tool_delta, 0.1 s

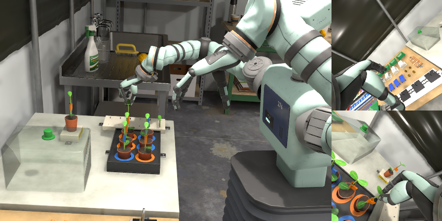R -106 530 1273, 0 100 0, -100 0 7, 0, tips 12 30 105, 14 43 105, 6 36 60. L 89 271 669, 0 100 0, 99 0 13, 81, tips 13 10 103, 18 -89 104, 3 -90 105. Base. Camera 704, 3 40 92, 100 -7 0

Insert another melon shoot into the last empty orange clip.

R497501509t500503500i500500500m500500500 L500500500 B500500500
